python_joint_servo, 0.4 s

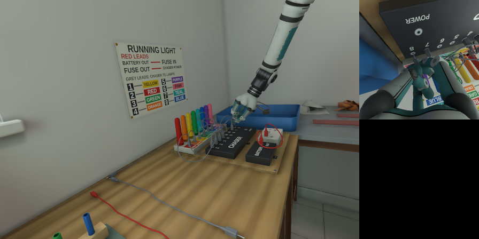R joints 43 45 100 66 35 -127, 593 -320 71, 55 20 -81, 71 40 58, 23, tips 0 31 93, 8 0 141, 9 -6 122, 7 -15 110, -14 -3 145. Torso joints 659. Base. Camera 308 489 319, 59 -77 -24, -80 -58 -13
arm.servo_j([0.755, 0.792, 1.749, 1.150, 0.613, -2.211])
arm.gripper.move(0.023)
arm.move_thumb(0.000, 0.031, 0.093)
arm.move_index(0.008, 0.000, 0.141)
arm.move_middle(0.009, -0.006, 0.122)
arm.move_ring(0.007, -0.015, 0.110)
arm.move_little(-0.014, -0.003, 0.145)
torso.move(0.659)
base.move(0.000, 0.000, 0.000)

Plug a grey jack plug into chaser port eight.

arm.servo_j([0.744, 0.811, 1.724, 1.142, 0.609, -2.187])
arm.gripper.move(0.024)
arm.move_thumb(0.000, 0.028, 0.100)
arm.move_index(-0.003, 0.001, 0.134)
arm.move_middle(0.006, -0.009, 0.116)
arm.move_ring(0.013, -0.018, 0.100)
arm.move_little(0.000, 0.000, 0.138)
